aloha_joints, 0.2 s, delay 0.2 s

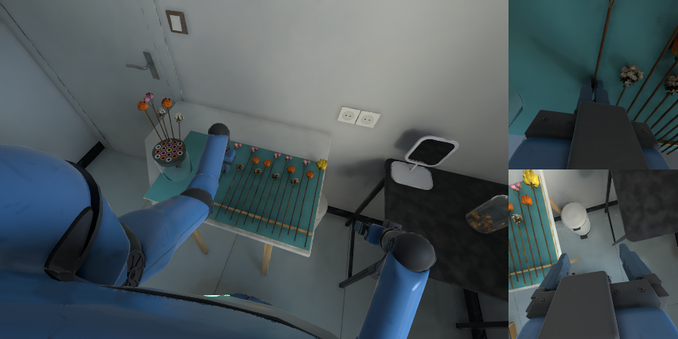R joints 1 -9 134 0 -93 0, 459 -220 179, 53 0 -85, 0 -100 0, 94. L joints 16 32 57 0 -89 -13, 597 368 25, 0 0 -100, 6 -100 0, 10. Torso joints 737. Base. Head 22 54. Camera 98 27 833, 55 22 -81, 37 -93 0
[0.285, 0.551, 1.001, -0.002, -1.548, -0.226, 0.11, 0.013, -0.161, 2.340, 0.003, -1.617, -0.009, 1.00, 0.737, 0.000, 0.000, 0.000, 0.383, 0.943]

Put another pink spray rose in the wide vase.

[0.287, 0.547, 1.023, 0.001, -1.562, -0.228, 0.00, 0.014, -0.161, 2.340, 0.003, -1.617, -0.009, 1.00, 0.737, 0.000, 0.000, 0.000, 0.383, 0.943]
